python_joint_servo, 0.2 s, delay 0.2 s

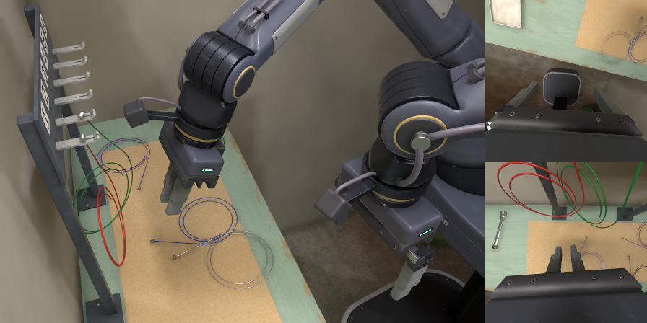R joints 16 39 30 79 -52 53 30, 631 -239 188, 39 -1 -92, -4 -100 0, 17. L joints -39 38 -6 85 -14 69 41, 446 -21 214, 0 0 -100, 0 -100 0, 110. Torso joints 527. Camera 728 180 671, -33 -64 -69, -89 46 0
right.servo_j([0.287, 0.678, 0.518, 1.381, -0.903, 0.922, 0.525])
right.gripper.move(0.017)
left.servo_j([-0.684, 0.665, -0.103, 1.486, -0.242, 1.203, 0.708])
left.gripper.move(0.110)
torso.move(0.527)

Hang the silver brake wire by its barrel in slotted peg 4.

right.servo_j([0.318, 0.905, 0.476, 1.238, -0.862, 1.034, 0.381])
